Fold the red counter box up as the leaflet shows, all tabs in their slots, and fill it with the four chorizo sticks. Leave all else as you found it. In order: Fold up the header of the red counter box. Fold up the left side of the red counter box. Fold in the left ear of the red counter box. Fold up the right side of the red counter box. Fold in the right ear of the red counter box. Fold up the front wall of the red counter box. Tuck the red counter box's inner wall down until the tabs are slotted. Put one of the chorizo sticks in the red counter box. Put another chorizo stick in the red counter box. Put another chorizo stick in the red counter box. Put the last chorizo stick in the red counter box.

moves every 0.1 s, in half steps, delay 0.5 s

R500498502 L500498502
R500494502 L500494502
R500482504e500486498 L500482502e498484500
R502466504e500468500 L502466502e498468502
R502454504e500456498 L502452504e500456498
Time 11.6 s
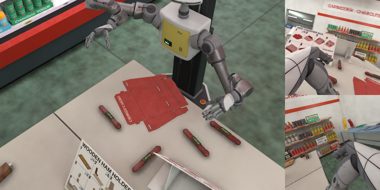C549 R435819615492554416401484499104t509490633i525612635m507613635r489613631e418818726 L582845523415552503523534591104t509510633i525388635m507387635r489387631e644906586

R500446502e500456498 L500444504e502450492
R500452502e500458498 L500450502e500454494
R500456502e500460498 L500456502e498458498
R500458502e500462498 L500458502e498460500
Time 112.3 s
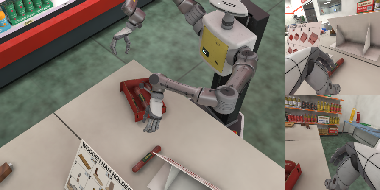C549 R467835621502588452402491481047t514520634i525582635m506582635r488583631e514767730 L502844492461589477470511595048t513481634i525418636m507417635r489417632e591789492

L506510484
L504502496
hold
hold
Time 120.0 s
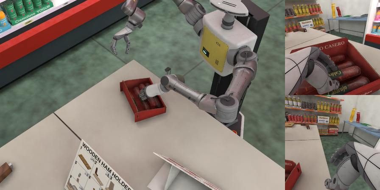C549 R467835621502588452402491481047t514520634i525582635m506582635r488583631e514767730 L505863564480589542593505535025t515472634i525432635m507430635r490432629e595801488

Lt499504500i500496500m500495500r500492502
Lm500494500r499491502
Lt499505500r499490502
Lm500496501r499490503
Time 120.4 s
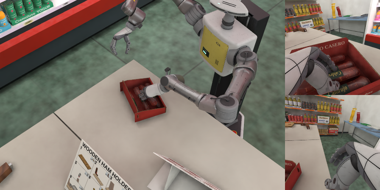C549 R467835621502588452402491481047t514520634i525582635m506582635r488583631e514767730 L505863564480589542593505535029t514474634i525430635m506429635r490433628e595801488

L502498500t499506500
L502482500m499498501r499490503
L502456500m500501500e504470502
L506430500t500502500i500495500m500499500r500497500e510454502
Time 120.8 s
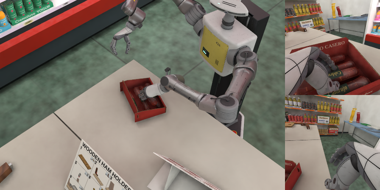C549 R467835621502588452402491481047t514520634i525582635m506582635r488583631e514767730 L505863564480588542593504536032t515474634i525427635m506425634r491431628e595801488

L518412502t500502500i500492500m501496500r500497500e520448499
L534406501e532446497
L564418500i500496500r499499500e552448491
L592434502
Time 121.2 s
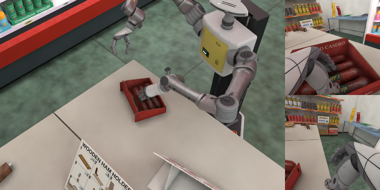C549 R467835621502588452402492481047t514520634i525582635m506582635r488583631e514767730 L505861564480588542593504536040t514479634i525426635m506422635r490421631e596797488

L606442503t500499500
L606446503
L588458504
L564470502
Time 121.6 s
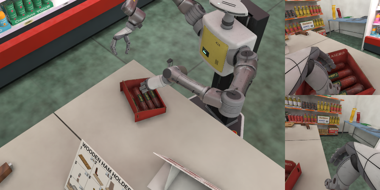C549 R467835621502588452402492481047t514520634i525582635m506582635r488583631e514767730 L508845564480588542593504536046t513481634i525419635m506419635r490418631e600788488

L532484501
hold
L502500500
hold
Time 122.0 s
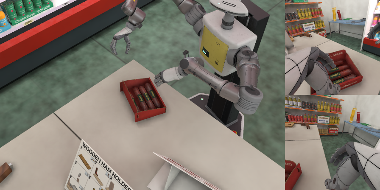C549 R467835621502588452402492481047t514520634i525582635m506582635r488583631e514767730 L529831565479588542593504536047t513481634i525418635m507418635r489417631e617779485

hold
hold
hold
L502498502
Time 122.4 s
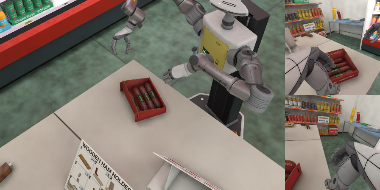C549 R467835621502588452402492481047t514520634i525582635m506582635r488583631e514767730 L538827565480588543593504536047t513481634i525418635m507418635r489417631e625777484

hold
hold
hold
hold
hold
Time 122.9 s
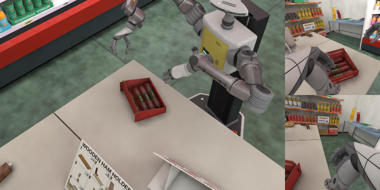C549 R467835621502588452402491481047t514520634i525582635m506582635r488583631e514767730 L538827565480588543593503536047t513481634i525418635m507418635r489417631e625777484

hold
hold
hold
hold
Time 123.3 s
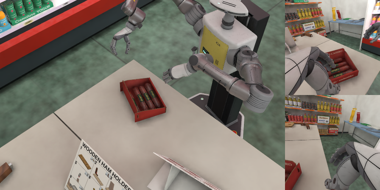C549 R467835621502588452402492481047t514520634i525582635m506582635r488583631e514767730 L538827565481588543593503536047t513481634i525418635m507418635r489417631e625777484

hold
hold
hold
hold
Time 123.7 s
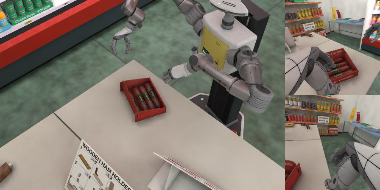C549 R467835621502588452402492481047t514520634i525582635m506582635r488583631e514767730 L538827565481588543593503536047t513481634i525418635m507418635r489417631e625777484

done
